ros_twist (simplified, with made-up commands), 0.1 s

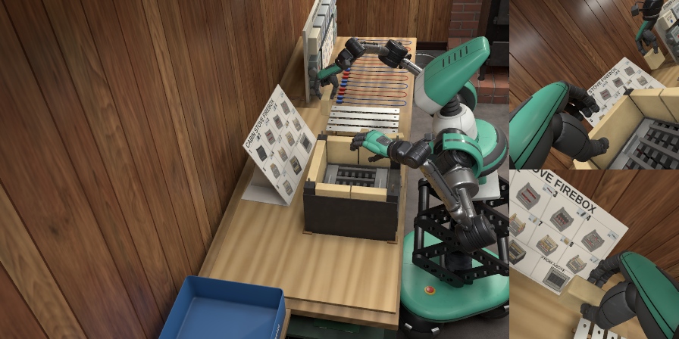R 556 -56 253, 2 13 -99, 100 -2 2, 27, tips 15 24 124, 23 66 125, 7 66 125, -10 42 56, -22 42 51. L 361 361 315, 47 -33 -82, -68 46 -58, 42, tips 15 -18 125, 22 -75 126, 4 -75 125, -13 -76 122, -28 -77 109. Base. Camera 251 1697 1360, 27 -73 -63, -96 -26 -11

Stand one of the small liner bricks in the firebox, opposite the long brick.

right_twist: {linear: {x: -0.160, y: 0.158, z: 0.087}, angular: {x: 0.00, y: 0.00, z: 0.00}}
right_gripper: {position: 0.012}
right_thumb: {thumb_x: 0.000, thumb_y: 0.000, thumb_z: 0.000}
right_index: {index_x: 0.000, index_y: 0.000, index_z: 0.000}
right_middle: {middle_x: 0.000, middle_y: 0.000, middle_z: 0.000}
right_ring: {ring_x: 0.000, ring_y: 0.000, ring_z: 0.000}
right_little: {little_x: 0.000, little_y: 0.000, little_z: 0.000}
left_twist: {linear: {x: 0.000, y: 0.000, z: 0.000}, angular: {x: 0.00, y: 0.00, z: 0.00}}
left_gripper: {position: 0.042}
left_thumb: {thumb_x: 0.000, thumb_y: 0.000, thumb_z: 0.000}
left_index: {index_x: 0.000, index_y: 0.000, index_z: 0.000}
left_middle: {middle_x: 0.000, middle_y: 0.000, middle_z: 0.000}
left_ring: {ring_x: 0.000, ring_y: 0.000, ring_z: 0.000}
left_little: {little_x: 0.000, little_y: 0.000, little_z: 0.000}
cmd_vel: {linear: {x: 0.000, y: 0.000}, angular: {z: 0.00}}
